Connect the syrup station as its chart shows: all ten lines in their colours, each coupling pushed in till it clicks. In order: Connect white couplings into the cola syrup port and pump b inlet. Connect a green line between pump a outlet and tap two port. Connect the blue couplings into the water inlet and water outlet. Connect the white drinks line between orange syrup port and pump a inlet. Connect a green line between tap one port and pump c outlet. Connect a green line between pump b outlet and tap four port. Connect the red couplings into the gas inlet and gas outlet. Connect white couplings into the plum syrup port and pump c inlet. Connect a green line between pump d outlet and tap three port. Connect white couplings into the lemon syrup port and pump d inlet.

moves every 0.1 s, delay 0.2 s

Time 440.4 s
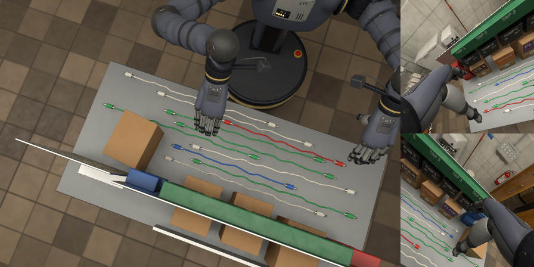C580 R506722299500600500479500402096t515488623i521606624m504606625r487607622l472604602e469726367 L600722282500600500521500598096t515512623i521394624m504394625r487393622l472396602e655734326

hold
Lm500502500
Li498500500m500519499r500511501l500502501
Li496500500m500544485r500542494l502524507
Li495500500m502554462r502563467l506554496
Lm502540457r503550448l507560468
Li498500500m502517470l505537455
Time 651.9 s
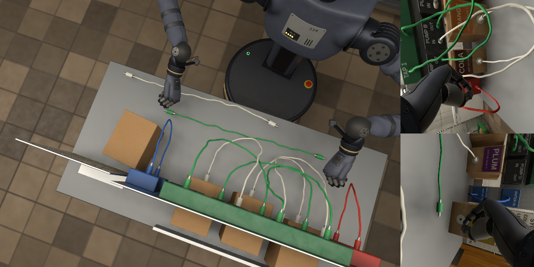C580 R453814331430568476532500405000t515541623i517553624m506544573r490540565l479539559e460763441 L615795254543570443581498559000t515459623i517447624m506456573r490460565l479461559e694763306

R493502503501512501500 L513531519499482499500t501494499i501505499m500500499r500500499l501500500
R496501501500508501500 L513527520499482499500t500499500i500499500m500500497r500500497l501499497
R497502501500509500500e501510491 L513520520499484499500t500503501i499497501m500500501r500500501l500500501
R496503500500512500500 L511515518499486499500i499497501
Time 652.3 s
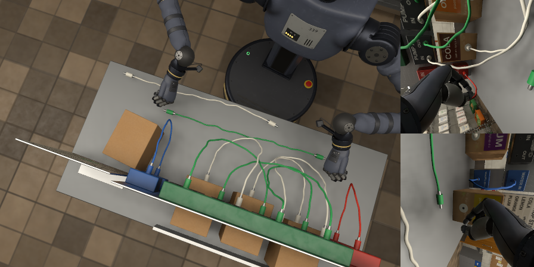C580 R449816334427567492511500401000t515538624i516556625m506544574r490540566l479539559e461769438 L622809261557569455563499578000t515459623i517447624m506456573r490460565l479461559e691773308

R495504498500515501500 L509512516499487499500r500500502l500500502
R496505498500517500500 L507511516499488499500
R500504497500515500500 L503508513499491499500l501500500
R504504496500511501500 L495506510500494500500e487521504
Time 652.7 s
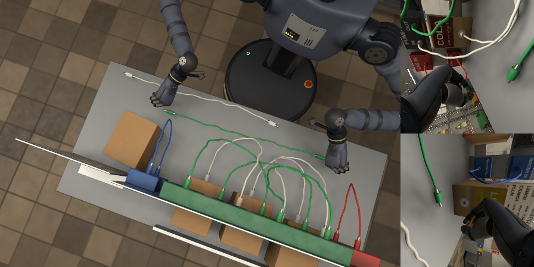C580 R447817334426567506492500400000t515538624i516556625m506544574r490540566l479539559e462776433 L627815269566567467545500589000t515462624i516444625m506456574r490460566l478461559e687782310

R506504495500509501500 L484505508499497502500e476551529
R507504494500509500500 L491506510499495500500e466574562
R518505489500506500500 L492508515500494498500e459565561
R529506484500503500500 L481508516500496498500e455544538
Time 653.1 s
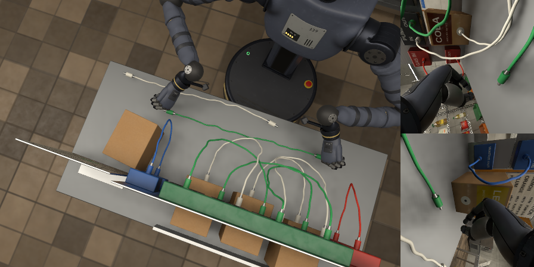C580 R449819333428567519475500403000t515538624i516556625m506544574r490540566l479539559e465786425 L624818274567568471538502593000t515462624i516444625m506456574r490460566l479461559e681795315

R529506483501502500500 L473506512500498498500e458528521
R522505486 L476505508e467518515
R512503493 L486503504e483509509
Le495504503
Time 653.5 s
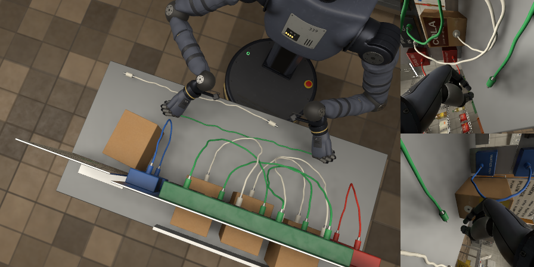C580 R459821327430567523470500405000t515538624i516556625m506544574r490540566l479539559e470795414 L616821280571567476532500595000t515462624i516444625m506456574r490460566l479461559e663816334

hold
hold
hold
hold
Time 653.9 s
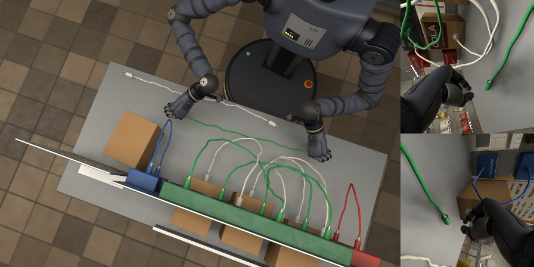C580 R461822326430567523470501405000t515538624i516556625m506544574r490540566l479539559e472797411 L614821280571566476532500595000t515462624i516444625m506456574r490460566l479461559e658818336

Rt500494500i499506500 Lt500506500i499494500
hold
hold
hold
R500505500t500496500i499504500 L500506500500501501500t500504500i500495500e501502507
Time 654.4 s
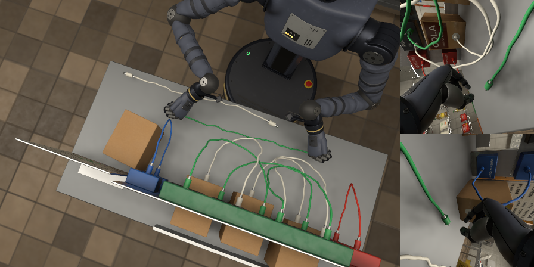C580 R461822326430567523470500405005t515533624i516561625m506544574r490540566l479539559e472797411 L614821280571566476532500595005t515467624i515439625m506456574r490460566l479461559e658818336

R501514500t500496500 L499516500500502501500t500504500e501504518
R501522500499500500500t500495500i500505500 L498524500t500505500i500495500e499506525
R501526499i500503500 L498526499500501500500e498505526
R501524499 L499524499e499504522
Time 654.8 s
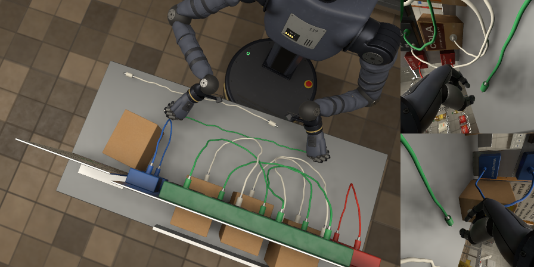C580 R461826326429567523470500405010t515529624i515565625m506544574r490540566l479539559e472798412 L614826280570567475534500594011t515471624i516435625m506456574r490460566l479461559e659819340

R501521500 L500520500500501501500
R500514500 L500514500
R500506500 L500506500
hold
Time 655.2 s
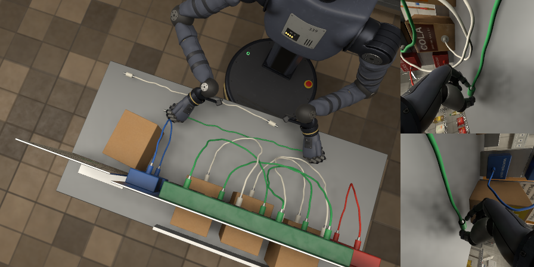C580 R462836326430567522470500405014t515526624i515567625m506544574r490540566l479539559e475800413 L613835280569568474535500594014t515474624i516433625m506456574r490460566l479461559e658821348

hold
Rt500505500i500496500 Lt500496500i499503500
Lt500495500i500504500
Ri500495500 Li500505500
Rt501507498i501493498m500500499 Lt501494499i501506499
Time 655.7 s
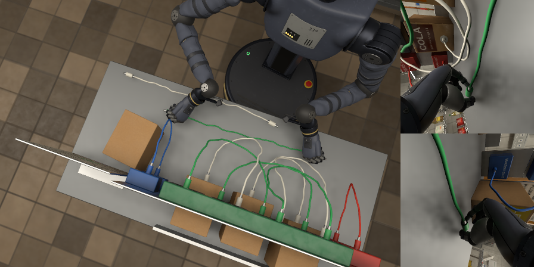C580 R462836325430567522470500405013t515527624i515566625m506544574r490540566l479539559e475801413 L613836280569568474535500594013t515473624i515433625m506456574r490460566l479461559e659821349

Rt500501500i500499500m499500500 Lt501486496i502514496m500500497r500500497l500500498
Rt500506499i500494499m500500499r500500499 Lt501489497i502511497
Rt501512496i502488496m500500497r500500497l501500497 Lt501495499i501506499m500500497r500500497l501500497
Rt501515495i502484494 Li501505499m500500497r500500497
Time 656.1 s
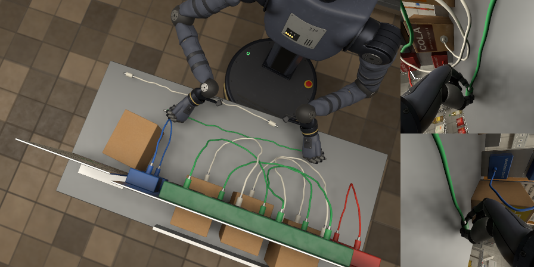C580 R462836325430567522470500405006t515532624i516562625m506544574r490540566l479539559e475801413 L613836280569568474535500594006t515468624i516438625m506456574r490460566l479461559e659821349

Rt501510497i502489497m500500497r500500497 L500501500t500496499i500504499m500500497r500500497l500500498
R500501500t500508498i501492498m500500497r500500497l501500498 L500502500t500497499i500502499m500500497r500500497l500500498
R500502500t501511497i502490497m500500497l500500498 L500503500t500495499i500504499r500499498l500499498
Rt502520493i503481492m500500497r500500497l500500498 Lt501490497i501509497m500500498
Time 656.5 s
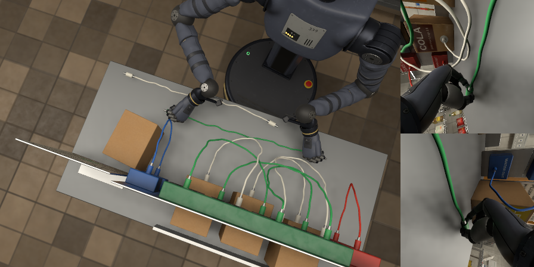C580 R462836325430567522470500405004t515533624i516560625m506544571r490540563l479539557e475801413 L613836280569568474535500594005t515468624i516439625m506456569r490460561l479461556e659821349

Rt503527489i505474488m500500497l500501498 Lt502483494i502516494m500500498l500499499
Rm500500497r500501497l500501498 Lt503478491i504521491m500500497r499499498l500499498
Rt504528488i505474488m500500497l500501498 Lt503476491i504524490
Rm500500497l500501498 Lt504474489i505526488m500499498r500499498l500499498
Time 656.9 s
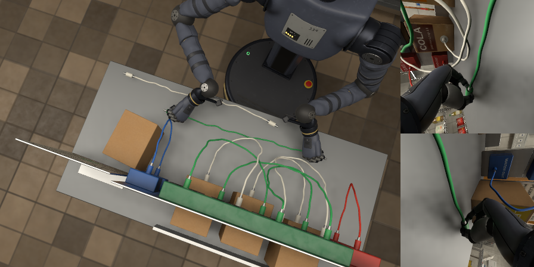C580 R462836325429567522470499405004t515533624i516560625m506544567r490540560l479539554e475801413 L613836280569568474535501594004t515467624i515439625m506456567r490459559l479460554e659821349

Rm500501498r500501499 Lm500499498r500499498
Lt505474489i499526487
Lr500499499
Rr499501499l500501499
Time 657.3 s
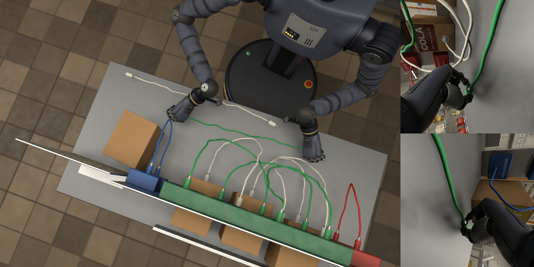C580 R462836326429567522470499405003t515534624i516560625m507544563r490541557l478541552e475801413 L613836280569568473535501594003t512465623i517440625m506455564r490458557l478458552e659821349

hold
L500500499500500500500
hold
hold
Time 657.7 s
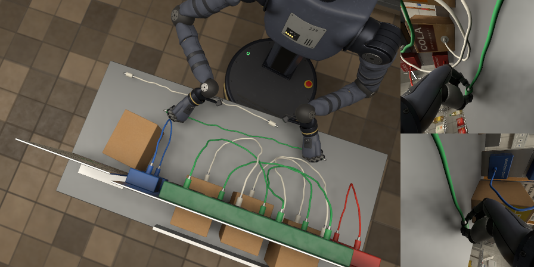C580 R462836326429567522470499405004t515534624i516560625m507545563r490542556l478542551e475801414 L613836280569568473535501594003t512466623i517440625m506455563r490457556l478458551e659821349

L500501500t505473489i503526488
Lt504477491i502523490
Lt502490497i501510497
Lt501501500i500499500
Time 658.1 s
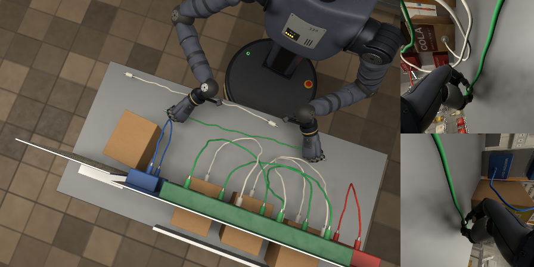C580 R462836326429567522470499405004t515534624i516560625m507545563r490542556l478542551e475801414 L613836280569568473535502594003t512466623i517440625m506455563r490457556l478458551e659821349

Lt501502500i498498500
Lt501502500i500497500
Li500498500
hold
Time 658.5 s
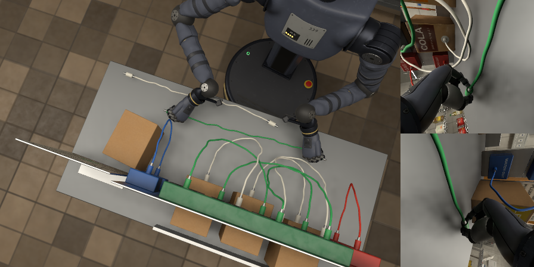C580 R462836326429567522470499405004t515534624i516560625m507545563r490542556l478542551e475801413 L613836280569567473535502594006t512468624i518439625m506455563r490457556l478458551e659821349

L500501500501500500500
L501502500t503499501i498498501m500501509r500502507l501502507
L501502500501500499500t503497500i498500500m500501511r500503510l501503508
Lt503486496i500511496m500501507r500501506l500502505
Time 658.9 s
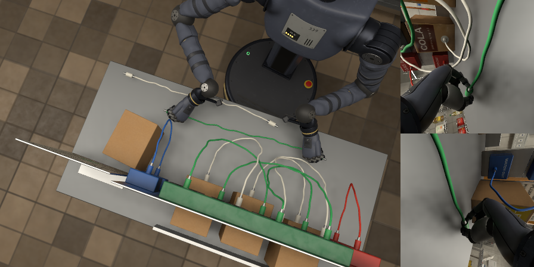C580 R462836326429567522470499405004t515534624i516560625m507545563r490542556l478542551e475801414 L613836280569568474535501594008t512469624i518438625m506455563r490457556l478458551e659821349

Lt503475491i503523491m500500499r500499499l500500499
Lt502481493i503519493r500500497
Lt501490497i501510497m500500497r500500497l501499497
Lt501492498i501508498m500500497r500500497
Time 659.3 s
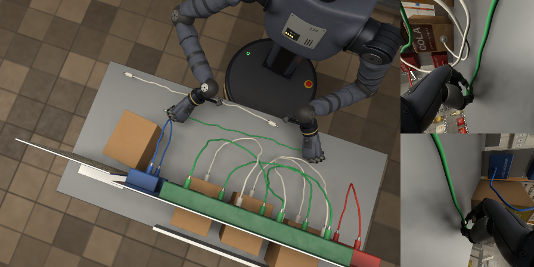C580 R462836326429567522470500405004t515534624i516560625m507545563r490542556l478542551e475801414 L613836280569567474535500594003t515466623i515438624m506457571r490459563l479461558e659821349

Lt502490497i502510497m500500497l501499498
Lm500500497r500499497l500500498
Lt501488497i502511497m500500497l500500498
Lt501486496i502514496m500500497r499499498l500500498
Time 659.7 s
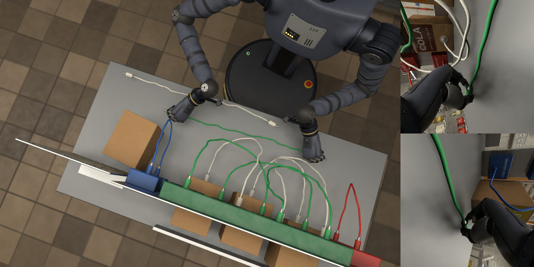C580 R462836326429567522470499405004t515534624i516560625m507545563r490542556l478542551e475801414 L613836280569567474535500594004t515466624i516438625m507456567r490459559l479460554e659821349

Lt502483494i503517494m500499498r499499498l500499498
Rt505527489r500501500 Lm500499498
Lt501487496i502512496r500499499l500499499
Lt502485495i502515495
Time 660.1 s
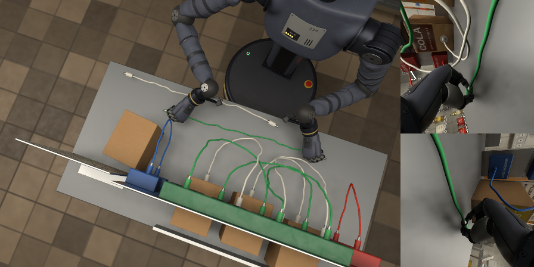C580 R462836326429567522470499405004t515534624i516560625m507545563r490542556l478542551e475801413 L613836280569567474535500594004t515466624i516439625m507456564r490458557l479459551e659821349

L500500500t502481493i503519493
R507491500500499500500 L504491498t503477491i504522491
R515478501 L509479496i503522491
R522466502500498500500 L512468495t502486495i499514495r500499499e499500498
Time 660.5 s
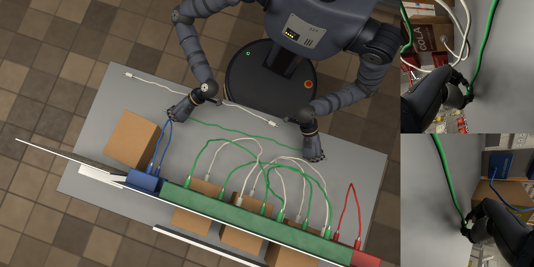C580 R462836326429567522470500405004t515534624i516560625m507545563r490543556l478542551e475801413 L614836280569567474535500594004t515466624i517439625m507455563r490457556l478458551e659821349

R526460503500497500500 L514463494t504490497i497511496e490504504
R526457502500495500500 L510462490500504500500t505490497e485505502
R525458501501492500500 L503463485500508500500e490502489
R521462499501489500500 L495468479500513500500t502487496i502512496
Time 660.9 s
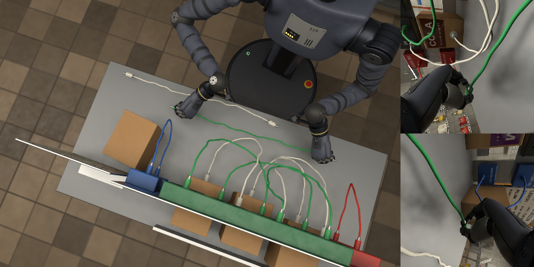C580 R472821326429568519474499403004t516534624i516560625m507545563r490543556l478542551e475800411 L619822278569568474535500594004t514466624i516438625m507455563r490457555l478458551e658821349

R517468498501487500500 L488476475501516500500
R512476498501488500500 L485478474501518500500t501484495i502515495
R507483497500490499500 L486477475500519501500t501481493i502518493
R505487496500491499500 L490473475500519501500t502478491i503521491
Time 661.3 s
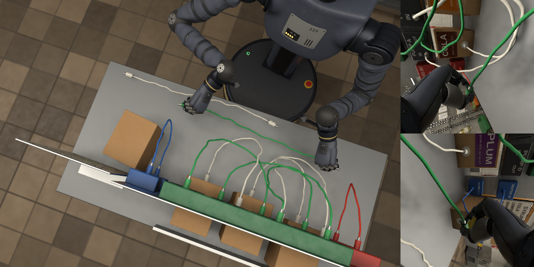C580 R480806326426567507491500400004t516534624i516560625m507545563r490543556l478542551e473798407 L615810268562568461554499584004t516466624i516439625m507455563r490456555l478458551e655821341

R505487495500492500500 L494469475501519501500t502476490i504524490
R505487494500492500500 L499463477501519501500t503473488i505526488e516479464
R504487492500492499500 L504458481500519501500t503474489
R504487492500491499500 L509453487500519501500t507476490i496526487
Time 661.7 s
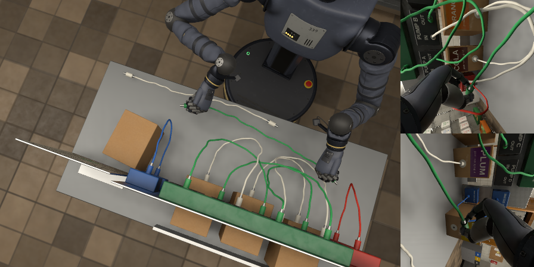C580 R483800323426568498504501400004t516534624i516560625m507545563r490543556l478542551e470795406 L611797256548569446575499566002t514464623i524440625m507455563r490456555l478458551e656816328

R504487492500491500500 L511451494501519501500t511476490i502526488
R504482491500489500500 L511451502501519501500
R506477489500486499500 L510453509501519500500e520468474
R507473490500484499500 L505456516501519500500e533459478
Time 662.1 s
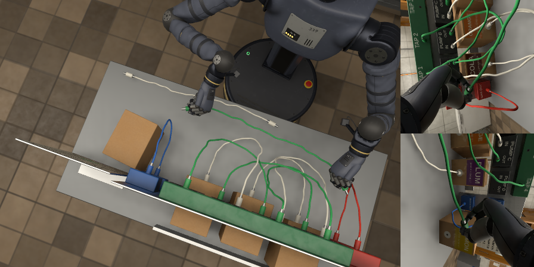C580 R484794319428568488517501402004t517534624i516560625m507545563r490543556l478542551e468792405 L614777251531569435591499542003t513465624i515439625m507455563r490456555l478458551e663805313

R508471492500483499500 L499459521501518501500t502473488e539454484
R508471494500482499500 L492464524501518501500e531457487
R509472496500481499500 L485470526501518501500e519462488
R509475498500481499500t502527489 L478476525502516500500t500474488e511465486
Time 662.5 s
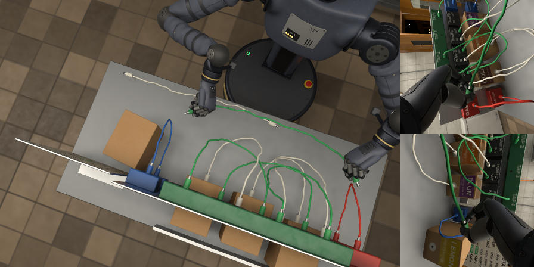C580 R488783314433569471540501409004t517534624i516560625m507545563r490543556l478542551e464786403 L614758259512569429599499516003t519466624i515439625m507455562r490456555l478458551e675789304

R509477498501482499500 L472481522502514500500e501470483
R507480494501482499500 L467485520501512501500e487478480
R504482489500481499500 L462488518501510501500e475485475
R501486486500484499500 L457491517501508501500t499474489e464488472
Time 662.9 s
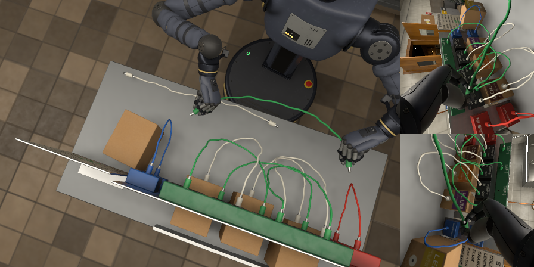C580 R492772313444570455564501423004t517534624i516560625m507545563r490543556l478542551e460779403 L604748269496570429600499493003t518465624i515439625m507455562r490456555l478458551e680773297

R499490486500488500500 L453493515501507501500e456489473
R498494489500492500500t501527488 L450492512501506501500t499477491i505523490e449488475
R499497494500495500500 L449490509501505500500t500479492i504521491e446488477
R499499497500497499500 L448488505500504500500t500482493i503518493
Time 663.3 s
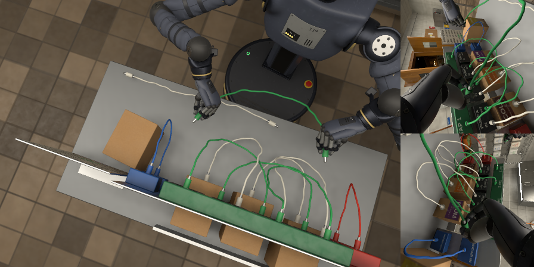C580 R493766306456570444579501439004t517534624i516560625m507545563r490543556l478542551e459775401 L585744276487571430598500482003t516466624i515439625m507455562r490456555l478458551e666767286

R499499498500498499500 L447486502500504501500t502479492i504520492
R499498497500498500500 L448485501500505501500t502476490i504523490
R500498497500498500500 L449486500500505501500t503473489i505526488
R499496492500495500500 L453487499500504501500t504474489
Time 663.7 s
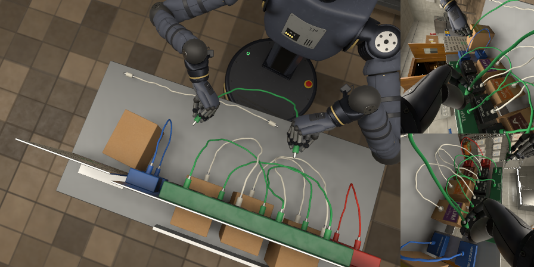C580 R493766305459570442582501442004t516534624i516560625m507545563r490543556l478542551e459775400 L562738278483571432597500476004t514466624i517439625m507455562r490456555l478458551e642761278

R497494486500491500500 L457488499500504501500t508475490
R494493475500487500500 L461492494500504501500
R491494465500485499500 L465497487500503501500
R489500458500486499500 L470503477
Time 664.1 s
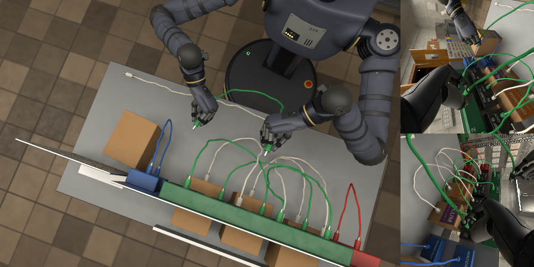C580 R492764300465570439587501451004t516534624i516560625m507545563r490543556l478542551e459774397 L542733278479571433595500470003t511465623i516439625m507455562r490456555l478458551e624754277

R487508455500490500500 L475509468500501501500
R486514456 L480515462
R487516459 L485518460
R488518464 L489518464
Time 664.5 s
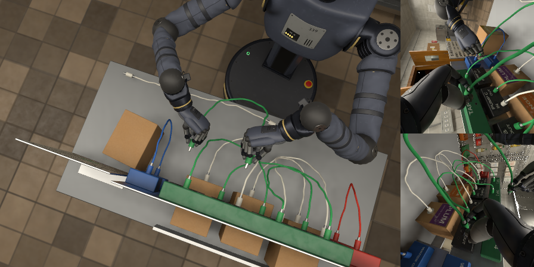C580 R487765282477571434594500467004t516534624i516560625m507545563r490543556l478542551e462773384 L529735267477571434595500468003t513466624i516440625m507455562r490456555l478458551e617754278

R489518470t503528488i505472487 L491518469t507473489i505525489
R491518476 L492518475
R493517481 L493517480t507476490i504522490
R495515484 L495515484t506481493i503517493
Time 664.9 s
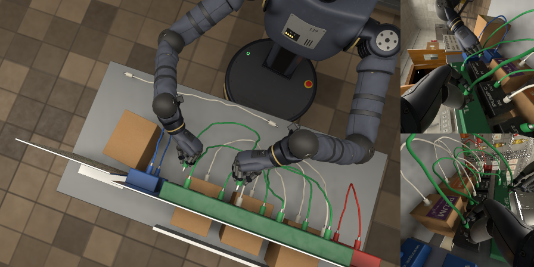C580 R482773267477571434594500467004t516534624i516560625m507545563r490543556l478542551e467773374 L524743252477571434595500467003t513466624i516440625m507455562r490456555l478458551e617757278

R495513486500500500500 L496513486t505489497i502510497
R497508491 L498508491t503489497
hold
Lt501488496
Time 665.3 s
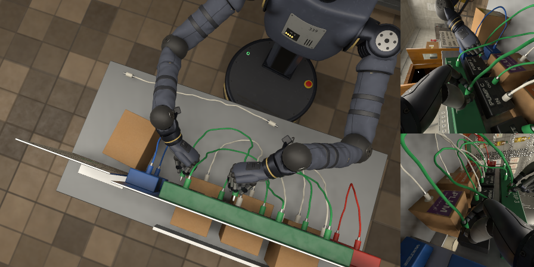C580 R480779260477571434595500467004t516534624i516560625m507545563r490543556l478542551e471774369 L522749245477571434595500467005t517467624i516439625m507455562r490456555l478458551e616760279

L500499501
hold
hold
hold
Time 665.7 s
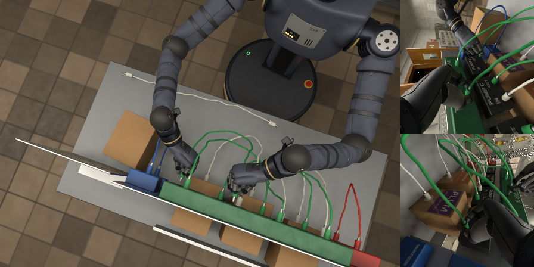C580 R480780260477571433594500467004t516534624i516560625m507545563r490543556l478542551e471774369 L522749245477571434595501467004t516466624i516439625m507455562r490456555l478458551e616761279

hold
hold
hold
hold
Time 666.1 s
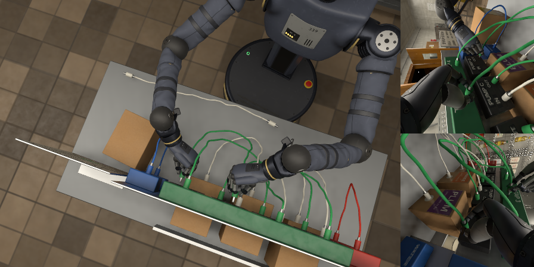C580 R480780260477571434594500467004t516534624i516560625m507545563r490543556l478542551e471774369 L522749245477571434595501467004t516466624i516439625m507455562r490456555l478458551e616761279

hold
hold
Lt500489496
hold
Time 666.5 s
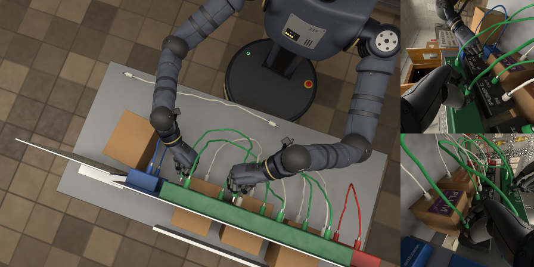C580 R480780260477571434594500467004t516534624i516560625m507545563r490543556l478542551e471774369 L522749245477571434595501467004t516466624i516439625m507455562r490456555l478458551e616761279

hold
hold
hold
hold
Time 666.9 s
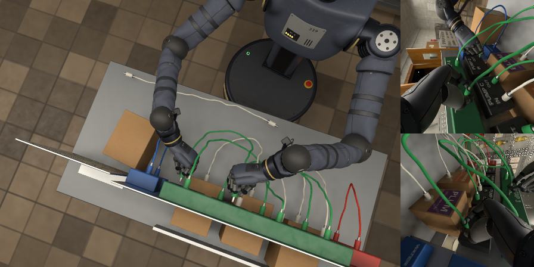C580 R480780260477571434594500467004t516534624i516560625m507545563r490543556l478542551e471774369 L522749245477571434595501467004t515466624i516439625m507455562r490456555l478458551e616761279

hold
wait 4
R500499499498499501500 L499500499502500499500
R499498497497498501500 L498500498504500498500
R498498496 L498499498504500498500
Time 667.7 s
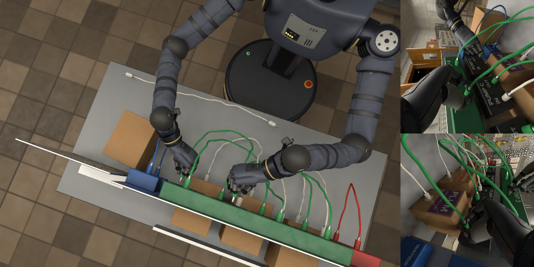C580 R480780260477571434594500467004t516534624i516560625m507545563r490543556l478542551e471774369 L522749245477571434595501467004t515466624i516439625m507455562r490456555l478458551e616761279

R499499496 L499499497
R499500495 L499499495
R498500494 L498500494
R497500493500499500500 L498500493500501500500
